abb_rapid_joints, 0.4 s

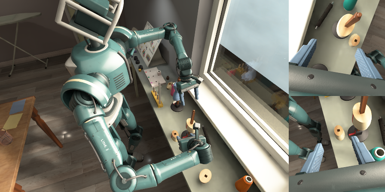R joints 53 44 -64 83 -68 78 -85, 444 -137 199, -27 69 -67, 93 37 0, 58. L joints 88 38 -98 111 -104 62 22, 458 67 254, 23 -29 -93, -81 -59 -2, 80. Torso joints 487. Base. Camera 391 -597 941, -20 68 -71, 98 20 -8
T_ROB_R: MoveAbsJ [53.1,44.2,-63.6,83.4,-67.5,78.2,-84.6], vmax, fine, tool0;
T_ROB_R: g_MoveTo 58.2;
T_ROB_L: MoveAbsJ [87.6,38.4,-97.6,111.3,-104.3,62.0,22.0], vmax, fine, tool0;
T_ROB_L: g_MoveTo 79.9;
Set_torso [487.4];
Set_base [0.0,0.0,0.0];

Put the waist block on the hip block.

T_ROB_R: MoveAbsJ [46.9,36.1,-66.4,75.3,-69.8,73.1,-92.3], vmax, fine, tool0;
T_ROB_L: MoveAbsJ [97.2,52.3,-97.5,123.0,-99.5,72.8,29.6], vmax, fine, tool0;
Set_torso [481.4];
Set_base [-0.2,0.0,0.0];
